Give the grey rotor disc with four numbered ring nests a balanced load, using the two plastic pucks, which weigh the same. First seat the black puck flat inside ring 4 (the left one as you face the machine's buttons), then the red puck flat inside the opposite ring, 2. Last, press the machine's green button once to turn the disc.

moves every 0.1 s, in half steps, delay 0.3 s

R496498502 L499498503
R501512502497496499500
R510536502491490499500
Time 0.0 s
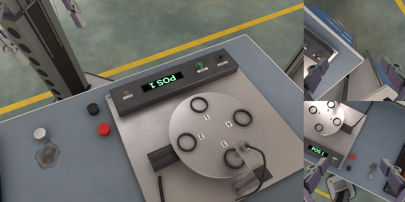C558 R455568325532590471434499425106e357524324 L555609439500600500536500593106e484580468

R522568506486482497500e522574475
R533596510482474494500e528596473
R539610520483472490500e528632479
R540614528486476487500e520668491
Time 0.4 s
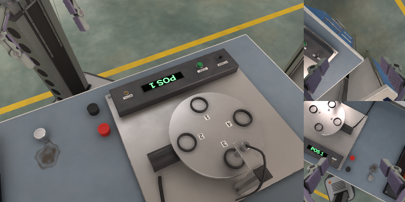C558 R456571325533589470437497423106e358527323 L555609439500600500536500593106e484580468

R535614537490482481500e513694514
R528616545494488476500e500714546
R517620549498496475460
R502622551500504474460
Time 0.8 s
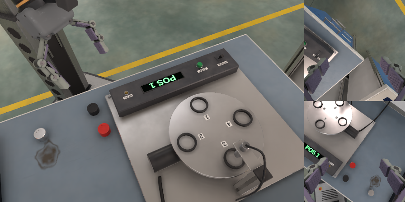C558 R463589328543584467449493415106e362546319 L555609439500600500536500593106e484580468

R484622550501514476460
R464620548502524480461
R443614546502530484500 L497498503
R424608541500536489500
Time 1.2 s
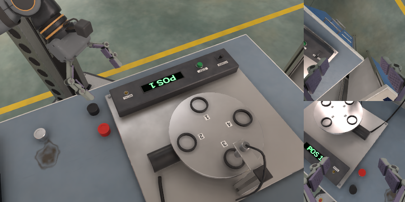C558 R467610336555577468450499413096e360580329 L555609439500600500536500593106e484580468

R412596538498538496500
R408582533494538502500
R414564528493532505500
R429546522494526507500
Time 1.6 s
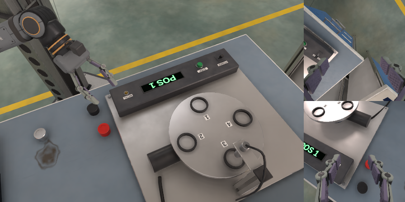C558 R458629343556572459436506423062e349606365 L555609439500600500536500593106e484580468

R449528513496518506500
R470514506497510503500
hold
hold
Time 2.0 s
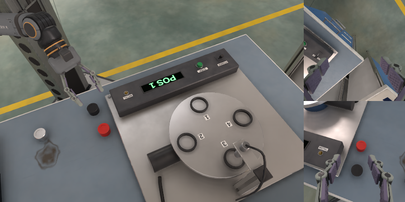C558 R445640347546572448424502435062e343607405 L555609440500600500536500593106e484579468

R498498501
hold
hold
hold
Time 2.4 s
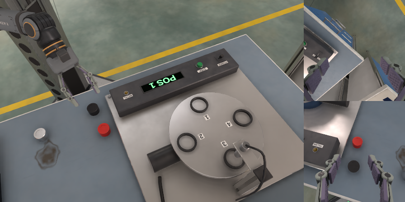C558 R442641348543572446422500438062e344604413 L555609439500600500536500593106e484579468

hold
hold
R498496501
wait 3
R498518501500498500500
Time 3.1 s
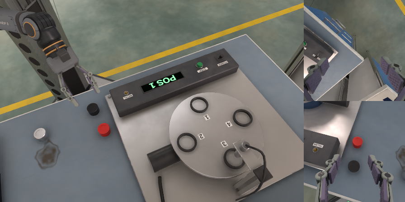C558 R442641348543572446422500438062e344604413 L555609440500600500536500593106e484579468

R498536501500494500500
R496558502500490500500
R496566502500488500500
R496564502500488500500
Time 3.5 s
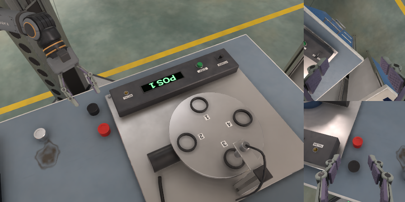C558 R442642348544572446422500437062e344604413 L555609440500600500536500593106e484579468

R498554501
R499540503500494500500
R499528503500498500460
R499518503500498500460
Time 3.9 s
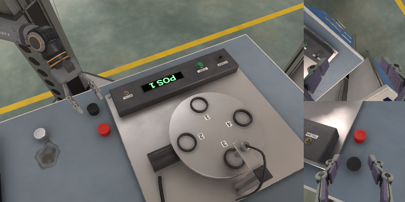C558 R442653348547572449426500432062e340604406 L555609439500600500536500593106e484579468

R498508501500500500460
R498504501500500500460
R498500501500500500460
R498500501500500500463
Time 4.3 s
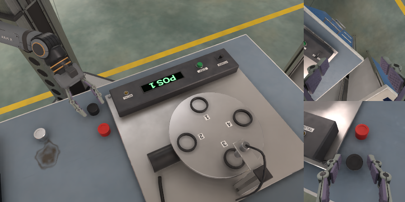C558 R443658348548572449427500431053e340604405 L555609440500600500536500593106e484579468

hold
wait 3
R506476499
R516450497
R540420492500498500500
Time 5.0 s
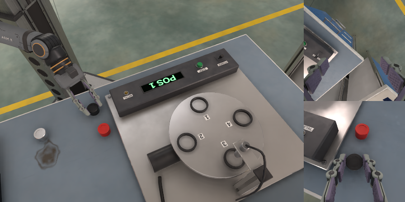C558 R442658348548572449427500431036e340604405 L555609440500600500536500593106e484579468

R563404489500496500500
R584402484500494500500
R601408481499492498500
R612420478499492498500
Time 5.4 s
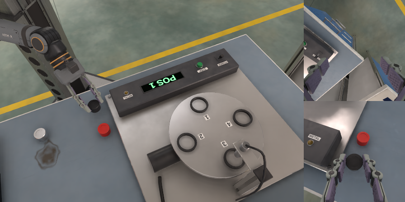C558 R446650347548572450428500431036e342606405 L555609440500600500536500593106e484579468

R619432478501490497500
R623440478501490497500
R625448477499490498500
R629454476499490498500
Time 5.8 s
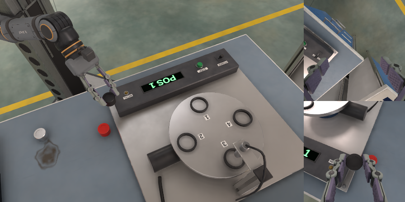C558 R463635344550572452431500428036e359615402 L555609440500600500536500593106e484579468

R631460477499490498500
R631464477499488498500
R631468477499488498500
R631472477499488498500
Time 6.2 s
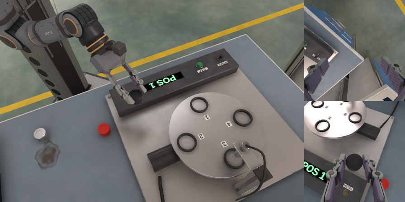C558 R485627340553572455435500424036e384619396 L555609440500600500536500593106e484580468

R633476476499490498500
R632478474499490498500
R632480474501490497500
R632482474501490497500
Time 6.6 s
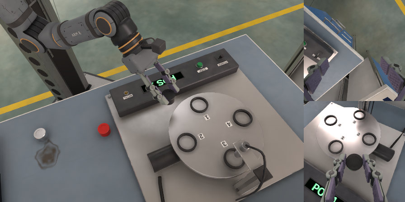C558 R508622336555572458440500420036e405616389 L555609440500600500536500593106e483580468

R631484477501490497500
R621486479499492498500
R605488481499494498500
R579490486499496498500
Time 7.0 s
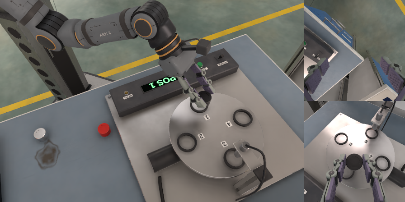C558 R531620331558572462444500417036e423606381 L555609440500600500536500593106e483580468

R553494491
R526496495
R510500498
hold
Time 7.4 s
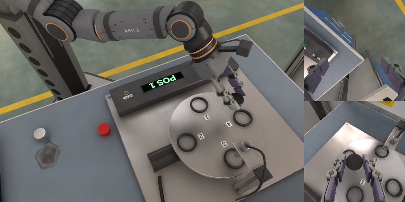C558 R549618328559572463447500415036e438592375 L555609440500600500536500593106e483580468

R497500499
hold
hold
hold
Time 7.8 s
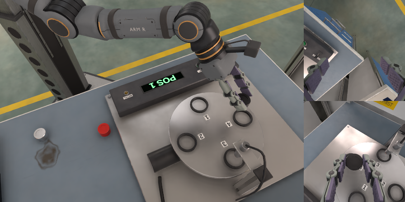C558 R551618328559572464447500415036e441589374 L555609440500600500536500593106e483580468

hold
R494496501
hold
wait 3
R498504501 L496502502
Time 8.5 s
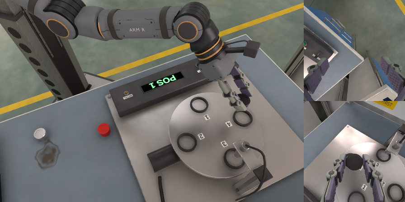C558 R551618328559572464447500415036e440589374 L555609440500600500536500593106e483580468

R496516502e503512497 L496516502e502512499
R496532502e503528497 L496534502e502530499
R496546502e503542497 L498548501e502542499
R498548501e505546496 L498548501e504546498
R498540501e506540498 L498538501e504540498
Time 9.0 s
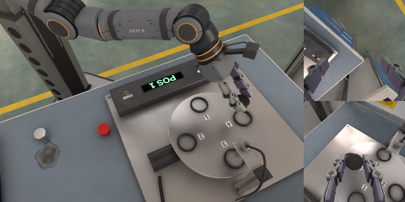C558 R551619328559572464447500415036e440589374 L555611440500600500536500593106e483581468

hold
L496506502
hold
hold
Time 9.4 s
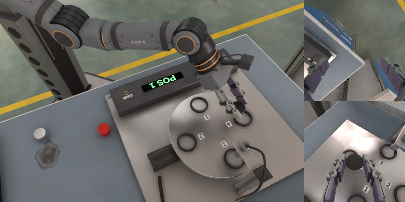C558 R551628327559572464447500415036e440598374 L555619440500600500536500593106e483589468

hold
hold
R500500500
R517506499
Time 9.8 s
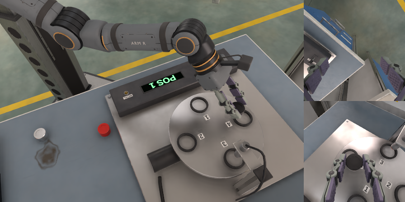C558 R551628328559572464447500415036e440599374 L555619440500600500536500593106e483590468

R534514498
R539524499500498500500
R529530501
R513532501
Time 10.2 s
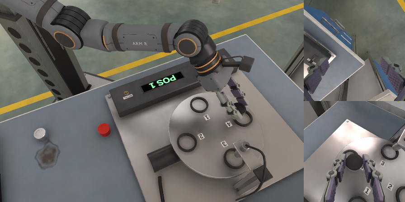C558 R553629327559572464447500415036e441598374 L555619440500600500536500593106e483590468

R503530501
R496520502
hold
R494502502
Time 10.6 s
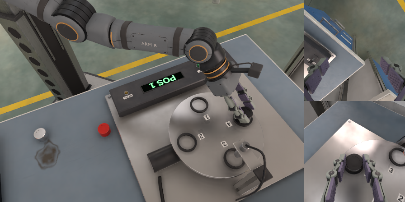C558 R558634327559572464448500415036e446590373 L555620440500600500536500593106e483590468

hold
hold
hold
hold
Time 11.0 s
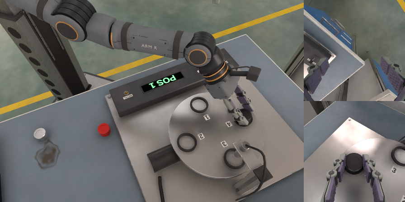C558 R558636327560572464448500415036e446590372 L555619440500600500536500593106e483590468

hold
hold
hold
R494498502500500500521
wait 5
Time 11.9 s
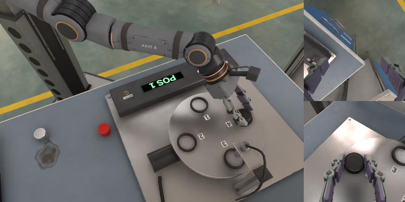C558 R558637327560572464448500415049e446590372 L555620440500600500536500593106e483590468

R492488501
R486476502
R470464500500502500500
R445456498501502502500
R417456494502504506500
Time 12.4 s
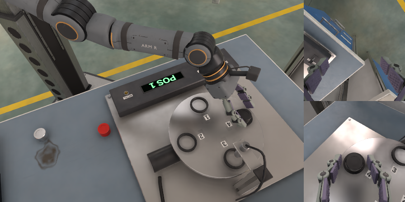C558 R558636327560572464448500415058e446590372 L555619440500600500536500593106e483590468

R390460492506504508500
R372470491507506510504
R362482492507506512500
R359494491508506514500
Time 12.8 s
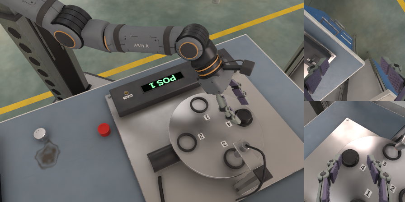C558 R551630327559572464447500415058e440599374 L555620440500600500536500593106e483590468

R357502491508506514500
R357508491509504516500
R356514494509502516500
R357520496509498516500
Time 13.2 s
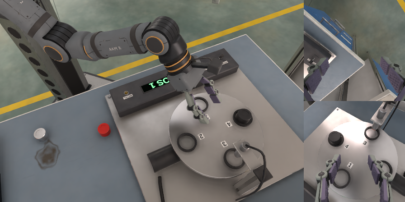C558 R529626325553577465445500417062e428612373 L555619440500600500536500593106e483590468

R357524496508496514500
R358530498508492514500
R361534501507490512500
R363540504507488512500
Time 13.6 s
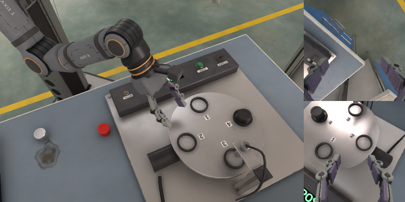C558 R506628324547582468444500417062e411620368 L555619440500600500536500593106e484590468

R364546508507488512500
R374552515507488510500
R385558521506488508500
R408556524505490507500
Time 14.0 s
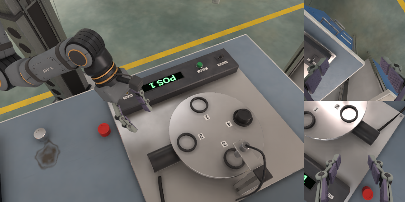C558 R483634324543586473448500415062e386620354 L555619440500600500536500593106e484590468

R434546524505492507500
R458532520
hold
R489506505
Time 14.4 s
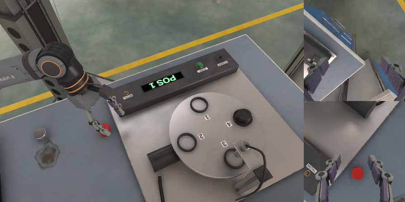C558 R463643326541589478453499412062e359602338 L555619439500600500536500593106e484590468

hold
hold
hold
hold
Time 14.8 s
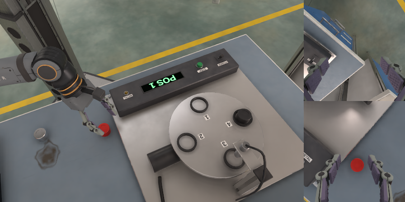C558 R459648329539590480455500411062e355596335 L555619440500600500536500593106e484590468

hold
R498496501
R500496500
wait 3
R484514503
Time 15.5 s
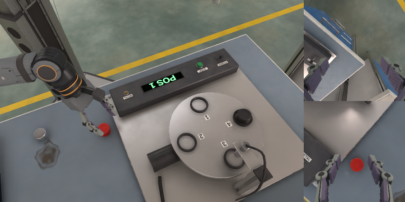C558 R458648328539590480455500411062e355596335 L555619439500600500536500593106e484590468

R470530502
R468542503
R477544501
R487538501
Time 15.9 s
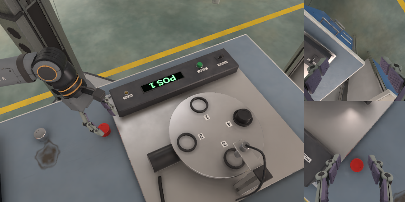C558 R458648328539590480455500411062e355596335 L555619439500600500536500593106e484590468

R494530502502500499460
R497518503500500500460
R496508502500500500460
R496502502500500500460
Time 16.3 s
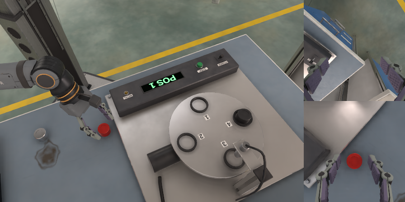C558 R454656328539590480455500411062e351596337 L555619439500600500536500593106e484590468

R498498501500500500460
R498498501500500500463
hold
hold
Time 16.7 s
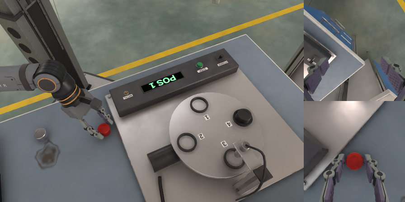C558 R454658328539590481455500411037e351599339 L555619439500600500536500593106e484590468

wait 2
R504476500
R516454496
R535426491500504500500
R554412484500508500500
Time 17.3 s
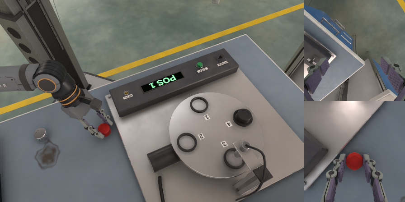C558 R454658328539590481455500411037e351599339 L555619439500600500536500593106e484590468

R573410478499512498500
R587416474497514499500
R599430473497516499500
R606440472500516500500
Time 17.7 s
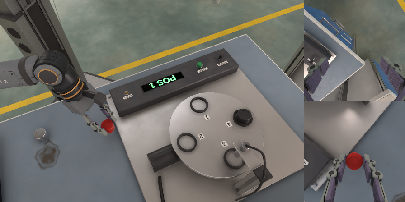C558 R461647326539590480453501412037e356599337 L555619439500600500536500593106e484590468

R610450473500516500500
R614458471500516500500
R616466472497516499500
R616470472497516499500
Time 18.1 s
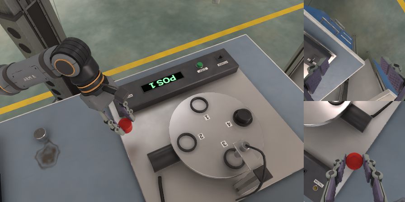C558 R477636320537590477445501416037e379615346 L555619439500600500536500593106e483590468

R610476473497514499500
R599480473497512499500
R579486477
R558492484497506499500
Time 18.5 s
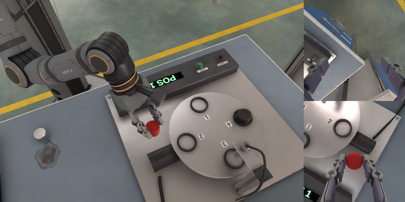C558 R497630315534590474438501422037e406616355 L555620440500600500536500593106e483590468

R533496490
R514498496
hold
R498498501499500498500
